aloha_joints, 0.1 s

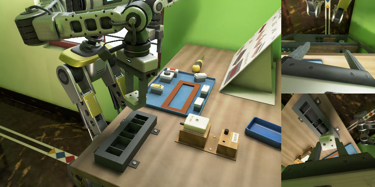R joints 89 52 -78 77 87 -101 -53, 514 -347 122, 0 0 -100, -98 22 0, 44. L joints 105 26 -106 131 -85 74 -78, 280 60 56, 0 0 -100, 0 100 0, 110. Torso joints 370. Camera 870 -801 470, -51 69 -51, 79 61 2
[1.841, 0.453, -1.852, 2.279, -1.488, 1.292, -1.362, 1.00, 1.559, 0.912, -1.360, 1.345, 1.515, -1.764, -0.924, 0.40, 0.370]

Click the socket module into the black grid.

[1.841, 0.454, -1.852, 2.279, -1.488, 1.292, -1.362, 1.00, 1.560, 0.909, -1.357, 1.306, 1.507, -1.766, -1.126, 0.31, 0.370]
